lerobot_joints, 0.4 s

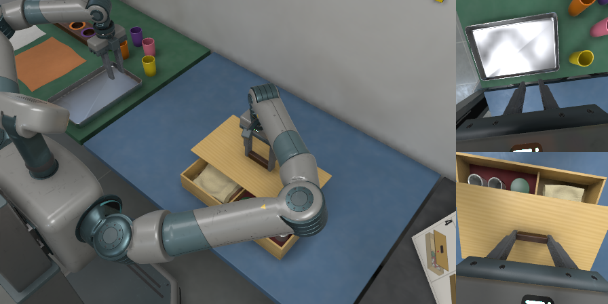R joints 114 50 -102 109 -74 92 -122, 560 -281 116, 1 0 -100, 1 100 0, 80. L joints 126 59 -111 111 110 -93 -40, 524 355 143, 0 0 -100, 100 0 0, 35. Torso joints 524. Base. Camera -131 -754 1153, 48 42 -77, 65 -76 -1
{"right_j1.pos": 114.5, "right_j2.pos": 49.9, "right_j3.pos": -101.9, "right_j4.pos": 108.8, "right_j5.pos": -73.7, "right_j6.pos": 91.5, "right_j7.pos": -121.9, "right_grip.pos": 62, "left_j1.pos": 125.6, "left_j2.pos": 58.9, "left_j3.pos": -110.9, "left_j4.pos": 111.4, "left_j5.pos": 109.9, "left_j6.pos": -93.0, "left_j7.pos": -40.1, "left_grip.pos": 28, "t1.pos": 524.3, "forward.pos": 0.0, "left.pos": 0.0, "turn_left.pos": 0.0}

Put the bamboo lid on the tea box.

{"right_j1.pos": 114.9, "right_j2.pos": 56.7, "right_j3.pos": -101.8, "right_j4.pos": 118.3, "right_j5.pos": -73.9, "right_j6.pos": 91.8, "right_j7.pos": -118.9, "right_grip.pos": 54, "left_j1.pos": 125.5, "left_j2.pos": 58.9, "left_j3.pos": -110.9, "left_j4.pos": 111.3, "left_j5.pos": 109.8, "left_j6.pos": -93.0, "left_j7.pos": -40.1, "left_grip.pos": 28, "t1.pos": 524.5, "forward.pos": -0.1, "left.pos": -0.1, "turn_left.pos": 0.0}
